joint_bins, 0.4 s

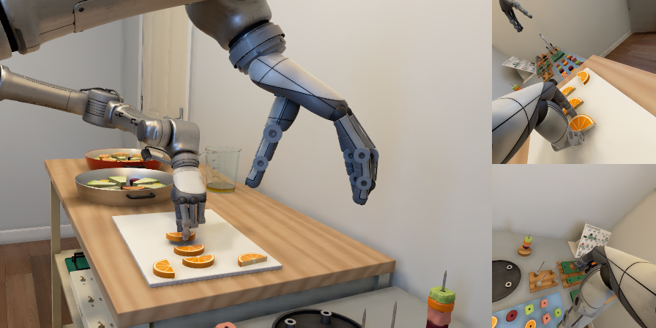R joints -5 95 25 89 -110 82 -138, 503 -663 272, 0 0 -100, 71 -71 0, 104, tips 9 -10 133, 25 112 135, 7 113 135, -11 113 131. L joints 76 22 -75 95 85 -50 -14, 555 -170 35, 0 0 -100, 12 99 0, 17, tips 15 -27 134, 17 -72 135, 7 -47 78, -11 -44 70. Torso joints 715. Base. Camera 187 -1065 385, 49 85 -19, 87 -49 7

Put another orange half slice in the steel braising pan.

128 128 127 128 128 128 128 255 128 128 128 128 128 128 128 128 128 128 128 128 138 158 133 163 111 125 187 1 128 127 128 128 129 128 128 128 126 128 128 126 128 128 128 128
